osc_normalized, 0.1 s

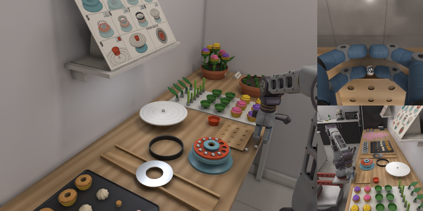R 524 -334 12, 0 0 -100, -3 100 0, 1, tips 19 -10 129, 18 6 128, -18 14 130, -18 -14 130. Camera 412 624 652, 48 -74 -47, -84 -54 -2

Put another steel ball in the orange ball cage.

[0.051, 0.128, 0.046, -0.002, 0.000, 0.078, 1.00, 0.000, 0.000, 0.000, 0.000, 0.000, 0.000, 0.000, 0.000, 0.000, 0.000, 0.000, 0.000]
